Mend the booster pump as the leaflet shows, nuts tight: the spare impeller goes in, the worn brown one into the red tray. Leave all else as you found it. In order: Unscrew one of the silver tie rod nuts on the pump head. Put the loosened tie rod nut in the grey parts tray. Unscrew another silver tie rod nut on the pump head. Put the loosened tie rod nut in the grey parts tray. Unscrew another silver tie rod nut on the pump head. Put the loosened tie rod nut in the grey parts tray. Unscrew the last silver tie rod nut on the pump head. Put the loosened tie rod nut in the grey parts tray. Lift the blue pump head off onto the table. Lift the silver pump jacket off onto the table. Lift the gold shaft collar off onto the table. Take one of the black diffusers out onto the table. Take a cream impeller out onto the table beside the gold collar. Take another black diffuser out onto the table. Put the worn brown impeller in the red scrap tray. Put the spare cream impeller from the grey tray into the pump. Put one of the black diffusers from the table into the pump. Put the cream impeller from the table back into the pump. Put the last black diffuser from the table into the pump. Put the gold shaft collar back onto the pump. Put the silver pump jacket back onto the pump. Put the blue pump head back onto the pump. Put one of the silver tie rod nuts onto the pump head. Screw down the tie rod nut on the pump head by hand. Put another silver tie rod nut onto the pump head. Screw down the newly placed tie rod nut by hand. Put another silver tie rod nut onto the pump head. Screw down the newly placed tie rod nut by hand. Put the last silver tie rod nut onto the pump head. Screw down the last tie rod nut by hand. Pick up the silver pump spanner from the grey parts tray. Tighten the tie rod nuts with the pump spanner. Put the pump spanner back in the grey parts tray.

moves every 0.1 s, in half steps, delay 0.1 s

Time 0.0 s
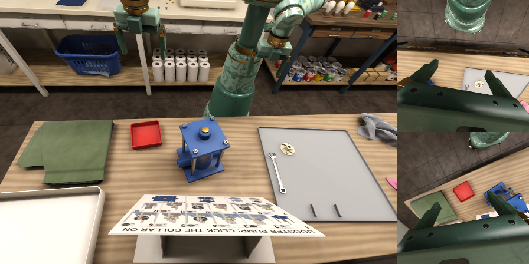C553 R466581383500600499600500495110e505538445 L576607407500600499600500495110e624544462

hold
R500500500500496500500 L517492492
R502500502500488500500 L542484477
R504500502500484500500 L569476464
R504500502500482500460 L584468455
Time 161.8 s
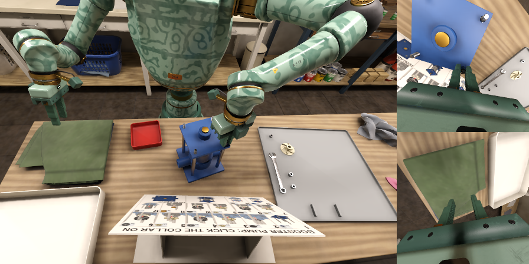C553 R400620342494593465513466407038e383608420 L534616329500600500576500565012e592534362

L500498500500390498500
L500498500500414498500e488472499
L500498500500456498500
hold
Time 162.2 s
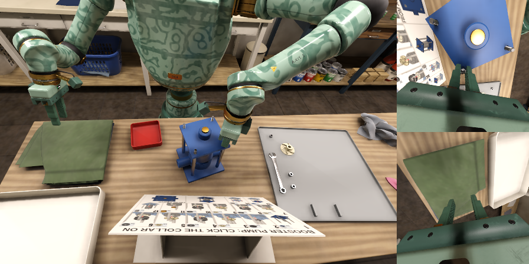C553 R399620342494593465513466407038e384608420 L534616329500600500526500597012e590530362

hold
L500498500500502500514
L500498500500502500509
hold
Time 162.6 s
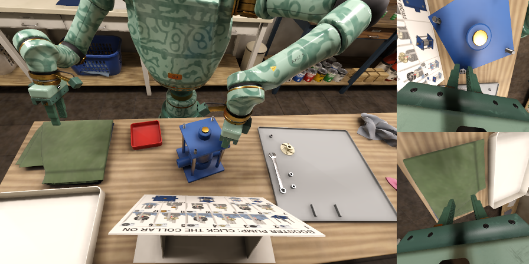C553 R399620342494593465513466407038e384608420 L534615329500600500526500597022e590530362

hold
L500500502500506500500
L500500502500544500500
L500498502500586500500
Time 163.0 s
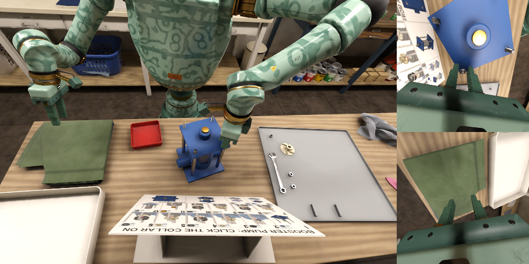C553 R399620342494593465513466407038e384608420 L534615329500600500538500592021e591531362

L500500502500606500500
L500500500500610500500
L500500500500610502500
L500500500500610502500
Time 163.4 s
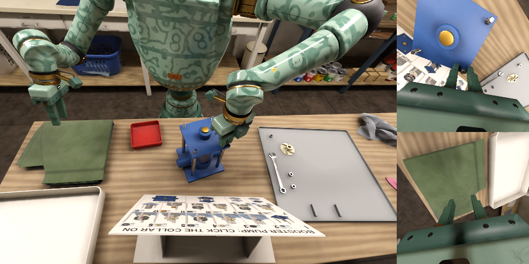C553 R399620342494593465513466407038e384608420 L534615329500600500593500538021e593536363

L502500500500610500500
L500500500500610500500
L500500502500610500500
L500500502500610500500
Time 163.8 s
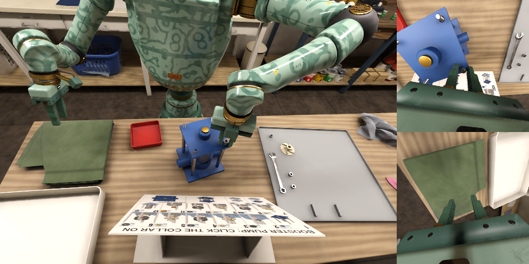C553 R399620342494593465513466407038e384608420 L534616329500600500592500460021e595541363

L500498500500610500500
L500498500500610500500
L500500500500610502500
L500500500500610502500e500514500
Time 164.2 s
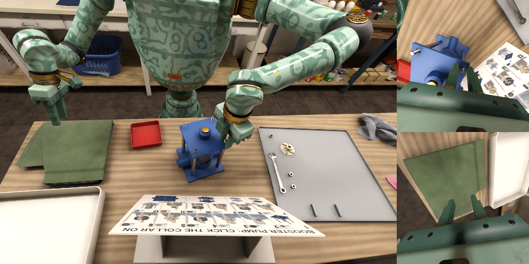C553 R399620342494593465513466407038e384608420 L534615329500600500534500406021e596546363

L502500500500610500500
L500500502500610500500
L500500502500610500500
L500500500500610500500
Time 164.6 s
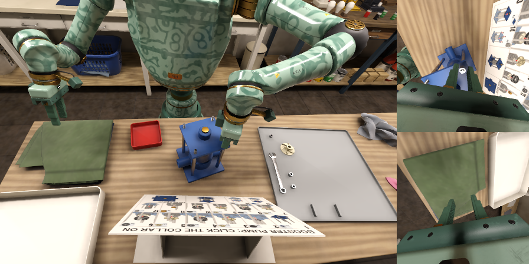C553 R399620342494593465513466407038e384608420 L534615329500600500456500410021e596549364

L500500500500610500500
L500500500500610502500
L500498502500610502500
L500498502500610502500
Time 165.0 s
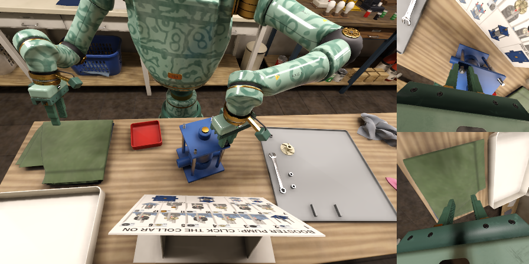C553 R399620342494593465513466407038e384608420 L534615328500600500405500469021e597553364

L500500500500610500500
L500500500500610500500
L500500500500610502500
L500500500500602502500
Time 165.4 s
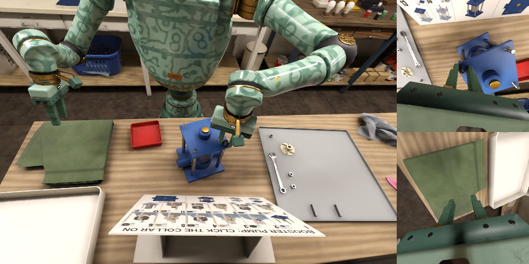C553 R399620342494593465513466407038e384608420 L534615328500600500412500547021e597557365

L500500500500566500500
hold
L500498502500504500500
L500498502500500500479
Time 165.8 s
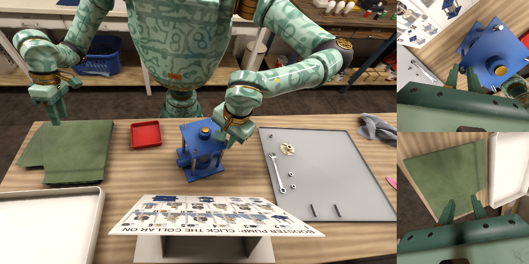C553 R399620342494593465513466407038e384608420 L534615328500600500430500571021e597559365

hold
L500500500
hold
L500500500500492500500
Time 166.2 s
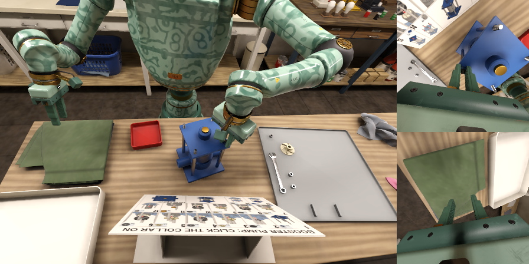C553 R399620342494593465513466407038e384608420 L534615328500600500430500571012e597559365

L500500500500454500500
L500500500498414500500e502478498
L500500500498394500500
L500500502500390500500
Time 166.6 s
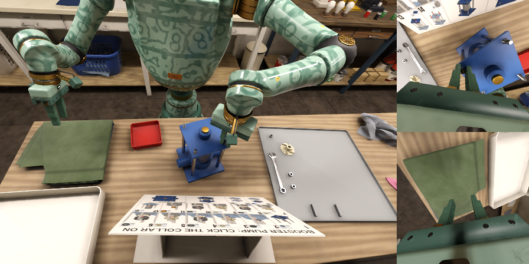C553 R400620342494593465513466407038e384608420 L534615328500600500404500527012e597555364

L500500502500390498500
L498500502500392498500
L498500502500390500500
L498500502500390500500
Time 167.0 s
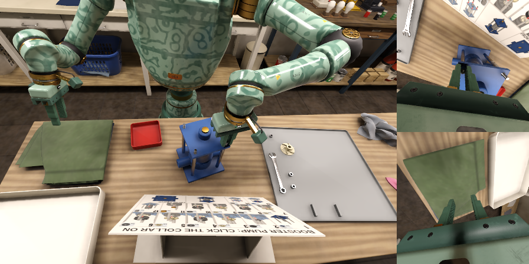C553 R400620342494593465513466407038e384608420 L535615328500600500414500449012e597552364

L498500502500390500500
L496500502500390500500
L496500502500390498500
L496500500500390500500
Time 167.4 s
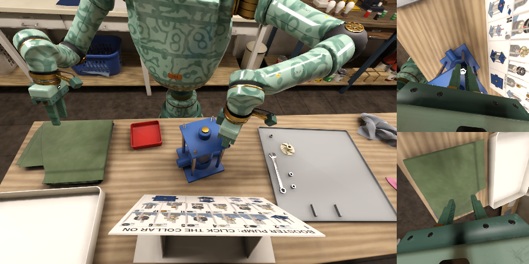C553 R400620342494593465513466407038e384608420 L535615329500600500477500403012e597548364

L496500500500390500500e491476495
L496500500500390500500
L496500500500390500500
L496500500500390500500
